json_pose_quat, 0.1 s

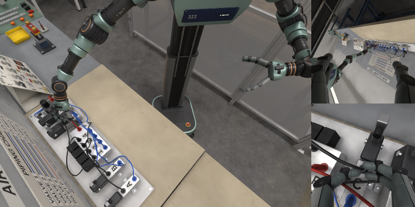R 311 -763 897, 47 -22 -86, -42 -91 1, 4, tips 0 -12 129, 12 7 131, -12 11 131. L 300 190 1180, -23 -91 -34, 93 -10 -36, 126, tips 0 75 145, 12 -74 147, -12 -74 147. Base. Camera 765 -314 1780, -50 8 -86, 12 99 2
{"right": {"position": [0.311, -0.763, 0.897], "rotation": [0.061, 0.941, -0.207, 0.261], "gripper": 0.004, "thumb": [0.000, -0.012, 0.129], "index": [0.012, 0.007, 0.131], "middle": [-0.012, 0.011, 0.131]}, "left": {"position": [0.300, 0.190, 1.180], "rotation": [0.256, 0.536, 0.621, -0.512], "gripper": 0.126, "thumb": [0.000, 0.075, 0.145], "index": [0.012, -0.074, 0.147], "middle": [-0.012, -0.074, 0.147]}, "base": [0.000, 0.000, 0.000]}

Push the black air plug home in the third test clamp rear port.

{"right": {"position": [0.312, -0.761, 0.890], "rotation": [0.059, 0.941, -0.208, 0.261], "gripper": 0.000, "thumb": [0.000, 0.007, 0.116], "index": [0.012, -0.007, 0.121], "middle": [-0.012, -0.007, 0.121]}, "left": {"position": [0.301, 0.188, 1.180], "rotation": [0.255, 0.536, 0.621, -0.512]}}
